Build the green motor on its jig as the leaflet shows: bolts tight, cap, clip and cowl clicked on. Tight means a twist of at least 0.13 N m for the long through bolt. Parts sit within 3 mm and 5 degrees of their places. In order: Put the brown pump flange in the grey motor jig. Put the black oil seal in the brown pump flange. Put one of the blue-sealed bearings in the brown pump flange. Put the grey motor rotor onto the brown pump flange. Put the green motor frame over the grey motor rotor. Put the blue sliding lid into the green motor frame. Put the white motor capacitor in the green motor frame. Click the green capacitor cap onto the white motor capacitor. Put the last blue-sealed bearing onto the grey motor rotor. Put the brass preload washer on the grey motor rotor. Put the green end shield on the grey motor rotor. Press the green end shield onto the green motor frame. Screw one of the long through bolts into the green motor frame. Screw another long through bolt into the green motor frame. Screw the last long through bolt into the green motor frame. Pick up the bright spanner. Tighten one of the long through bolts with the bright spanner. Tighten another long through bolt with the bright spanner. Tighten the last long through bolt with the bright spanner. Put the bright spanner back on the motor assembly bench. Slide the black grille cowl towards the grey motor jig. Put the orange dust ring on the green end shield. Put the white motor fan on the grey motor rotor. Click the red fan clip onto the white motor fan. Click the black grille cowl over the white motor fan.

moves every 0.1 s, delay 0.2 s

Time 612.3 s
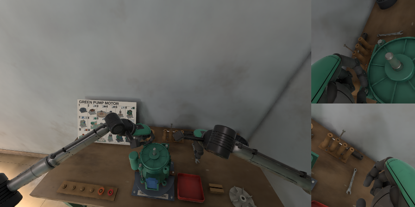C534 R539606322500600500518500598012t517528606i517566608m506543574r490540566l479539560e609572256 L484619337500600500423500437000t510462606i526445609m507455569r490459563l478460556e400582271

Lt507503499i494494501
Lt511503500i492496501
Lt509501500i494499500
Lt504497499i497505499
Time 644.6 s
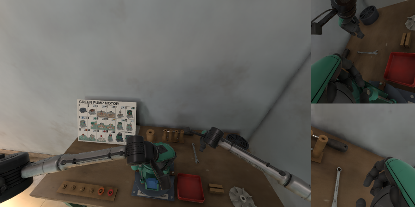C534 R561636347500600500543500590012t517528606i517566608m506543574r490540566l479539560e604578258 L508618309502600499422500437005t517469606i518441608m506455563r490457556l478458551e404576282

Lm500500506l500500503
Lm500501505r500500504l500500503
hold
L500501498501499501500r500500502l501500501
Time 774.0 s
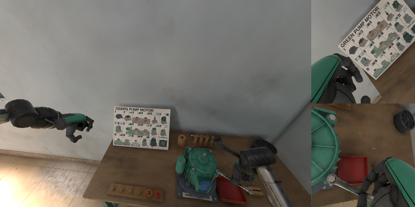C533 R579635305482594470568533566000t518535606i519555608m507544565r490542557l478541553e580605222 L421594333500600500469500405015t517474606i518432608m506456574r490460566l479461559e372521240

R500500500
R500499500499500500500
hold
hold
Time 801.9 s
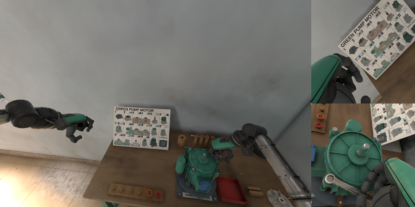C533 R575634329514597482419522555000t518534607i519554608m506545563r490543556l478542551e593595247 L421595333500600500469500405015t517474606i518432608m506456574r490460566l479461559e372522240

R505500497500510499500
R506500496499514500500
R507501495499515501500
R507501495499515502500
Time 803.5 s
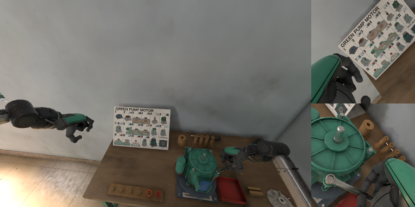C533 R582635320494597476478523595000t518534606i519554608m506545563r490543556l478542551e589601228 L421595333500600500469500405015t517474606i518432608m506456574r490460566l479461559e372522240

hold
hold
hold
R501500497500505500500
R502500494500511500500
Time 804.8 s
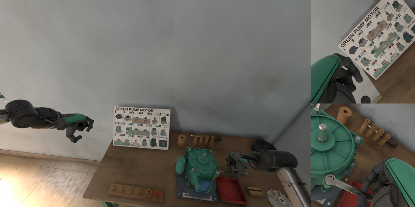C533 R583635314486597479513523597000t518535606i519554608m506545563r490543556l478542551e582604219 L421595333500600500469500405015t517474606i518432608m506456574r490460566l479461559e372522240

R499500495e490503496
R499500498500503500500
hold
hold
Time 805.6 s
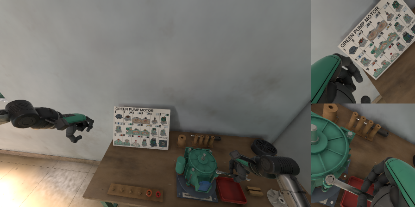C533 R582635312483597482529522593000t518535606i519555608m506545563r490543556l478542551e578605217 L421595333500600500469500405015t517474606i518432608m506456574r490460566l479461559e372522240

R497500491500516500500
R496500491500516500500
R495501491500516500500
R495500492500515500500e493500492
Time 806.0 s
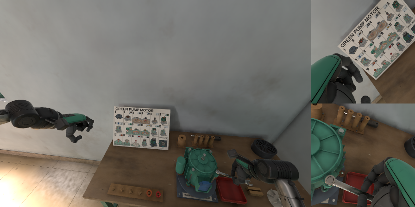C533 R581635309480597485546522586000t517535606i519555608m506545563r490543556l478542551e574606215 L421595333500600500469500405015t517474606i518432608m506456574r490460566l479461559e372522240

R495501492500515500500e501498492
R496501495499510500500e504498495
hold
R499500499
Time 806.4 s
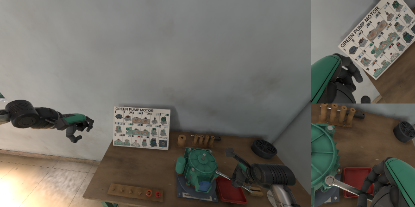C533 R580635306477597490564522574000t517535606i519555608m506545563r490543556l478542551e571606211 L421595333500600500469500405015t517474606i518432608m506456574r490460566l479461559e372522240

hold
hold
hold
R498500498500504500500
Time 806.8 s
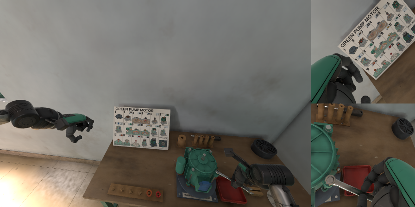C533 R580635306477597490564523573000t517535606i519555608m506545563r490543556l478542551e572606211 L421595333500600500469500405015t517474606i518432608m506456574r490460566l479461559e372522240

R496500496500509500500
R495500495500512500500e497500496
R494501494500512500500e504498495
R494501494500512500500e501499496
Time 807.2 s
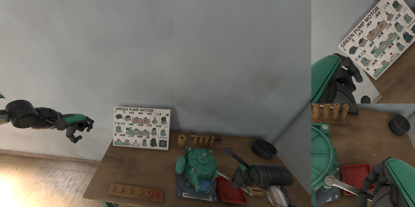C533 R579635305476597492571523567000t517535606i519555608m506545563r490543556l478542551e570607210 L421595333500600500469500405015t517474606i518432608m506456574r490460566l479461559e372522240

R494501495500511500500
R495500497500507500500
hold
R498501499
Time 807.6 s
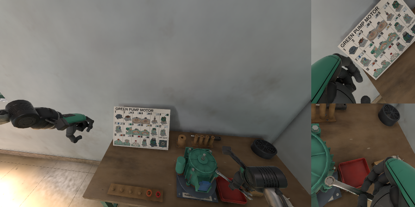C533 R577635303475597496579522557000t517535606i519555608m506545563r490543556l478542551e570606209 L421595333500600500469500405015t517474606i518432608m506456574r490460566l479461559e372522240

hold
hold
hold
hold
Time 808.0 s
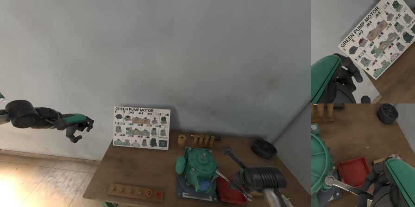C533 R577635303475597496580522556000t517535606i519555608m506545563r490543556l478542551e569606209 L421595333500600500469500405015t517474606i518432608m506456574r490460566l479461559e372522240

R500500501500497500500
R501500503500493500500
R502500504500491500500
R503500504500492500500
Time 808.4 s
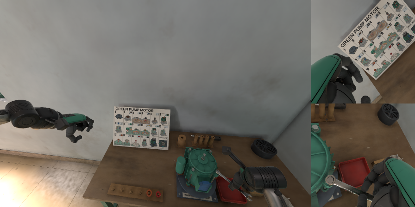C533 R577635303475597495577523559000t517535606i519555608m506545563r490543556l478542551e570606209 L421595333500600500469500405015t517474606i518432608m506456574r490460566l479461559e372522240

R502499503500495500500
hold
hold
hold
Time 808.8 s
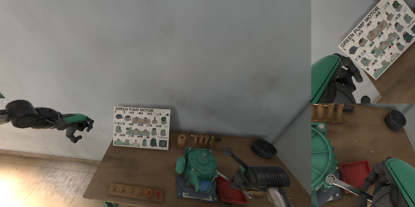C533 R578635304476597493572523565000t517535606i519555609m506545563r490543556l478542551e572606210 L421595333500600500469500405015t517474606i518432608m506456574r490460566l479461559e372522240

hold
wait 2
R500502500502500503500
R500504500505499505500
R500505500506500506500
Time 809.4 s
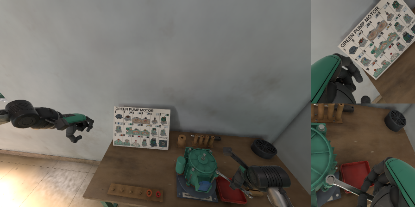C533 R578635304476597493572523565000t517535606i519555609m506545563r490543556l478542551e572606210 L421595333500600500469500405015t517474606i518432608m506456574r490460566l479461559e372522240

R500504500506500506500
R500503500504500504500
R500501499
R501497499497500497500
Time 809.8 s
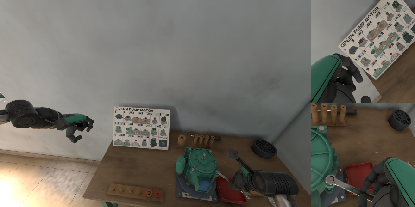C533 R578636305468595500570524567000t517535606i519555609m506545563r490543556l478542551e570605206 L421595333500600500469500405015t517474606i518432608m506456574r490460566l479461559e372522240

R501494500493500493500
R500492501491500491500
R499492500491500491500
R499491500491500491500t500504498i501495498
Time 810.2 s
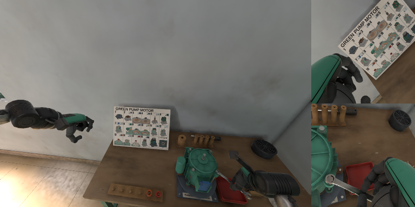C533 R579635304473596496571523566000t518535606i519555609m506545563r490543556l478542551e572606208 L421595333500600500469500405015t517474606i518432608m506456574r490460566l479461559e372522240

R499492501491500491500
R499493502492500492500
R499494501493500493500
R499495501495500496500
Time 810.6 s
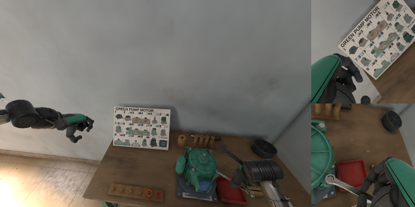C533 R579632304485598484574522564001t518535606i519555609m506545563r490543556l478542551e575606216 L421595333500600500469500405015t517474606i518432608m506456574r490460566l479461559e372522240

hold
R499498500500500500500t500501500i501494496m500499501
R499498499i501494496m500499502r500500501l501499501
Rt500501500
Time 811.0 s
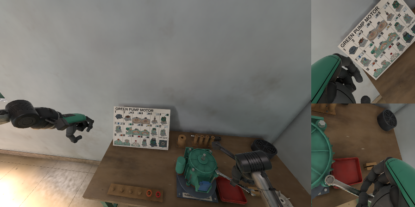C533 R578631304490597478575522562000t518538604i519554610m506545563r490543556l478542551e575606219 L421595333500600500469500405015t517474606i518432608m506456574r490460566l479461559e372522240

Rt500501500r500500501
R500499500t500501500i501493496m500500501r500500501l500500501
hold
R499499499t500501500
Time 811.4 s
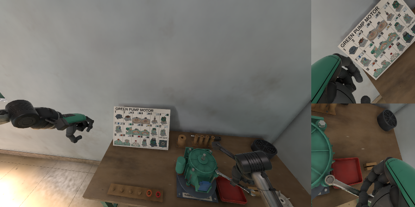C533 R578631304490597479575521562000t518539604i519554609m506544565r490542557l479541552e575606219 L421595333500600500469500405015t517474606i518432608m506456574r490460566l479461559e372522240

Ri501494496
Rt500501500
hold
Rt500499501i501497497m500500502r500499501l501499501
Rt500493502i500505498r500498503l501498503
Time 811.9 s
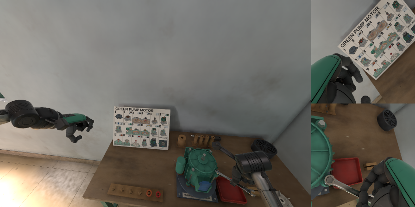C533 R579632304490597479575521562000t518540604i519553609m506544565r490542558l478541553e575606219 L421595333500600500469500405015t517474606i518432608m506456574r490460566l479461559e372522240

Rt499488502i498513499m500499507r500499503l500499502
Rt499487503i498514499r500497504l501498503
Rm500500505r500498503l501499503
Rt500496500m500500503r500499503
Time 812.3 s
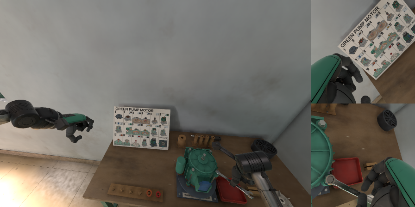C533 R578631304490597479575521562003t518534606i518559608m506544568r490541561l479540555e575606219 L421595333500600500469500405015t517474606i518432608m506456574r490460566l479461559e372522240

hold
Rm500500501r500501501l500500501
R501500501500499500500r500501501
R501500502500497500500r500501501l500501501
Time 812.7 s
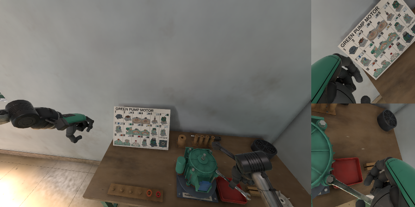C533 R578631304490597479575521562015t517526607i517569608m506543574r490539565l479538558e575606219 L421595333500600500469500405015t517474606i518432608m506456574r490460566l479461559e372522240

R501500502500496500500
R501500501500496500500
R502501500503497501500
R501502500506498502500
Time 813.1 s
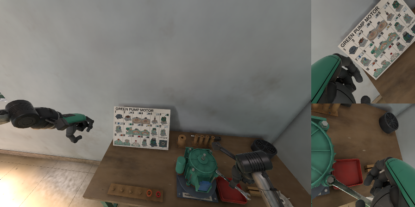C533 R579631305491597479573521565016t517525607i517569608m506543574r490540566l479539559e576606219 L421595333500600500469500405015t517474606i518432608m506456574r490460566l479461559e372522240

R501504499509498502500
R500504499510498502500
R500505499510498503500
R500506499510498503500
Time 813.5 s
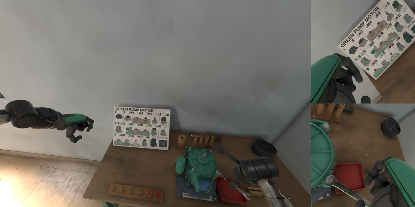C533 R579633305489599487570517569016t517525607i517569608m506543574r490540566l479539559e576606214 L421595333500600500469500405015t517474606i518432608m506456574r490460566l479461559e372522240

R501506499510498503500
R501506499510498503500
R501506499507499502500
R500505499
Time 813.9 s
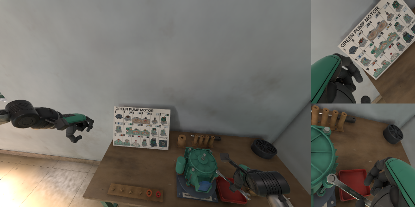C533 R579635305484599501567510574016t517525607i517569608m506543574r490540566l479539559e574603203 L421595333500600500469500405015t517474606i518432608m506456574r490460566l479461559e372522240

R500503500501500500500
R500502501
hold
hold
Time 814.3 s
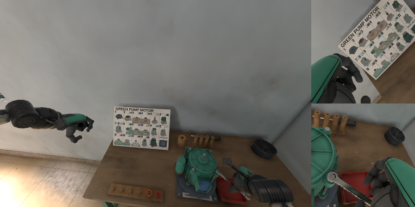C533 R579637305484599504567508574016t517525607i517569608m506543574r490540566l479539559e574603201 L421595333500600500469500405015t517474606i518432608m506456574r490460566l479461559e372522240

hold
R499495499502501498500
R498492498505501496500
R497491497506502494500
R497492497505502495500
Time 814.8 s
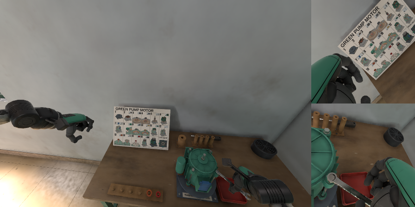C533 R579636305485599506567505574016t517525607i517569608m506543574r490540566l479539559e573603201 L421595333500600500469500405015t517474606i518432608m506456574r490460566l479461559e372522240

R498494498503501497500
hold
hold
hold
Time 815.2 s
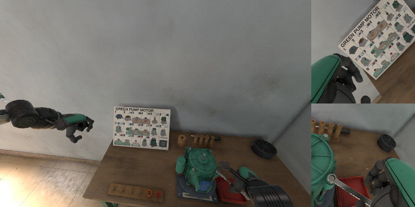C533 R578633304491599512569497573016t517525607i517569608m506543574r490540566l479539559e572602197 L421595333500600500469500405015t517474606i518432608m506456574r490460566l479461559e372522240

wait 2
Rt500498504i500503506m500500504
Rt500488513i501515515m499505522
Rt500475517i502528516m498529543
Rt500469512i506527509m498552543
Rt499476503i506519501m499551525
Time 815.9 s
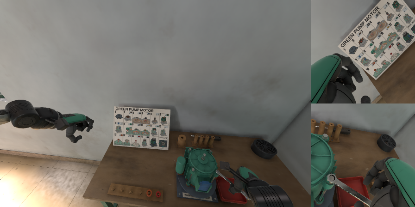C533 R578633304491599512568497573030t518518616i517580620m506545590r490540566l479539559e572602197 L421595333500600500469500405015t517474606i518432608m506456574r490460566l479461559e372522240

R500500500t498487499i504509499m503535506
Rm502516500
hold
Rt499503501i501497501m500496500
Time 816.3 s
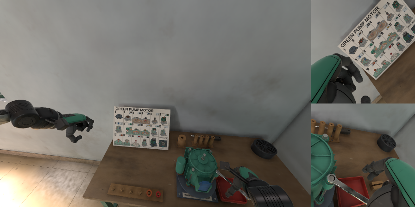C533 R578633304491599512568497573096t516489623i523605625m505602626r490540566l479539559e572602197 L421595333500600500469500405015t517474606i518432608m506456574r490460566l479461559e372522240

R500501500t499508501i501492501m500489500
R500502500t500513501i500489500m500488500
R500502500t500513500i500493499m500488500
R500502500t500511500i500496498m500488500
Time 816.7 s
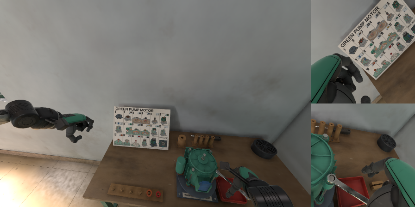C533 R578633304491599512568497573088t515494624i524597627m506597625r490540566l479539559e571602197 L421595333500600500469500405015t517474606i518432608m506456574r490460566l479461559e372522240

Rt500511500i500494499m500488500
Rt500513500i500489500m500488500
Rt500511500i500488500m500488500
Rt500510500i500488500m500488500
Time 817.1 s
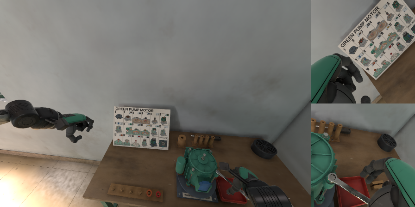C533 R578634304491599512568497573060t515510625i524588625m506582625r490540566l479539559e571602196 L421595333500600500469500405015t517474606i518432608m506456574r490460566l479461559e372522240

Rt500509500i500488500m500495500
Rt500504500i500493500m500498500
Rt500503499i500498499m500496499
Rt500502500i500497500m500497500
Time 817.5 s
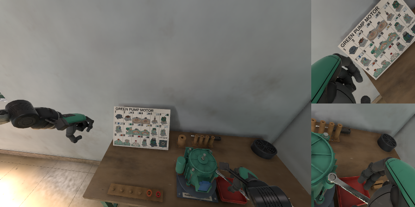C533 R578634304491599512568497573034t515522625i524572626m506570626r490540566l479539559e571602196 L421595333500600500469500405015t517474606i518432608m506456574r490460566l479461559e372522240

Rt500502500i500498500m500499500
Rt500506499i500496500m500499499r500500498l500500498
Rt500501500i500499500m500499500r500500501l500500501
Rt500504499i500498499m500497499r499500500l500499500
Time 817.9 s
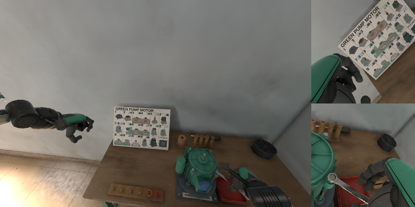C533 R578634304491599512568497573029t515525624i524569625m506568625r490540566l479539559e571602196 L421595333500600500469500405015t517474606i518432608m506456574r490460566l479461559e372522240

Rt500499500i500500501m501501500r500500501l500500501
Ri500500501
Rt500498501i500501500m500502501
R500501500
R500502501
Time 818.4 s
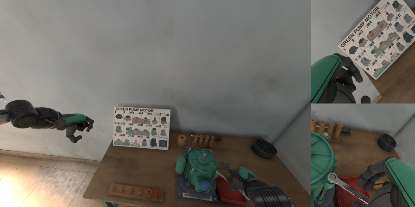C533 R578634304491599512568497573026t515527624i524567626m507568625r490540566l479539559e571602196 L421595333500600500469500405015t517474606i518432608m506456574r490460566l479461559e372522240

hold
R500500500
hold
hold
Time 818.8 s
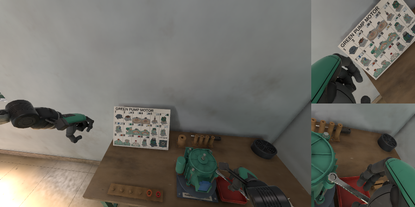C533 R578635305491599512568497573027t515526625i524568625m506568625r490540566l479539560e571602197 L421595333500600500469500405015t517474606i518432608m506456574r490460566l479461559e372522240

hold
Rt500506500i500496500m500495500
hold
Rt500506500i500496500m500495500
Rt500505500i500496500m500495500
Rt500505500i500496500m500495500
Rt500505500i500496500m500495500
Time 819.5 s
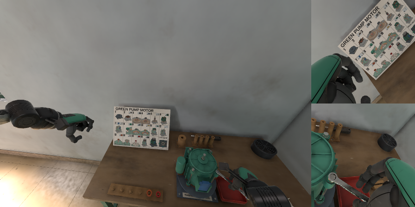C533 R578635305491599512568497573016t515532625i524564625m506563625r490540566l479539560e571602196 L421595333500600500469500405015t517474606i518432608m506456574r490460566l479461559e372522240

Rt500500499i500496500m500495499
Ri500496500m500495499
Ri500495500m500495500
Ri500495500m500496500
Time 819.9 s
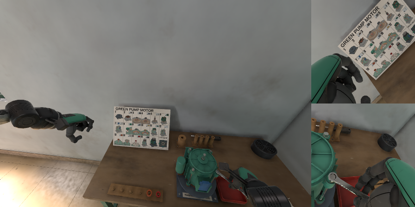C533 R578635305491599512568497573008t515535625i524559625m506557625r490540566l479539560e571602197 L421595333500600500469500405015t517474606i518432608m506456574r490460566l479461559e372522240

Rt500499500i500495500m500496500
Rt500501500i500499500m500499500
Rt500506499i499499499m500499499r500500499l500500499
Rt501508498i499499499r500500497l501500497
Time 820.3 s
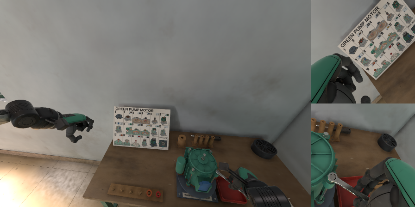C533 R578635305491599512568497573005t515533624i524553626m506552625r490540566l479539560e571602196 L421595333500600500469500405015t517474606i518432608m506456574r490460566l479461559e372522240

Rt501508498i499497498m500497498
Rt500505499i499496499r500500497l501500497
Rt500503499r500500497
Rr500500497l500500498
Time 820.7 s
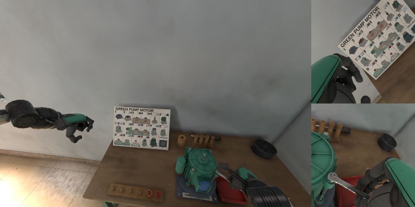C533 R578635305491599512568497573000t516538623i523554625m506551624r490540563l479539557e571602196 L421595333500600500469500405015t517474606i518432608m506456574r490460566l479461559e372522240

Ri500496499m500499500r500500497l500500498
Rr500501498l500501498
Ri500497499
Rm500499500r500501499l500501499
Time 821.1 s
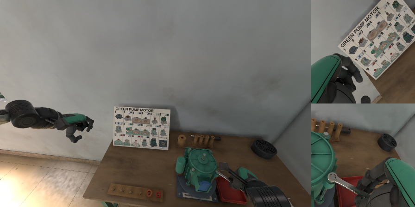C533 R578635305491599512569497573000t515538623i523552625m506549624r490540559l479539554e571602196 L421595333500600500469500405015t517474606i518432608m506456574r490460566l479461559e372522240

Rr499501499l500501499
hold
Rr500501499
R500500500t500502500i500499500
R500502500t500501500i500500501r500499500
R500503500t500499500i500501500m500501500r500499501
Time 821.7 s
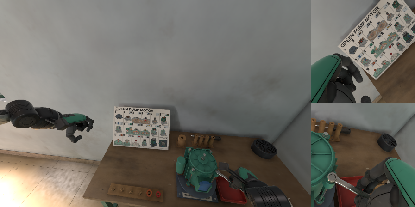C533 R578635305491599512569497573000t515538623i524552625m506548624r490542558l478541552e571602196 L421595333500600500469500405015t517474606i518432608m506456574r490460566l479461559e372522240

R500503500t500498500i500501499m500502500
Rt500497500i500503499m500503500
Rt500497500m500504500
R500499500t500491500i500511500m500514500r500500502l500498502
